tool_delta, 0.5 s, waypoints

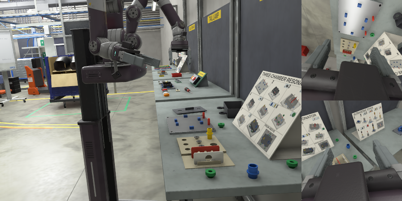R -10 47 826, 81 30 -51, -50 -11 -86, 94. L 162 89 1395, -3 90 -43, 100 4 2, 94. Base. Camera 410, -1 21 98, 100 7 0

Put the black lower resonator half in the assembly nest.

R499505494500500500500 L499492498499500500500 B528497462
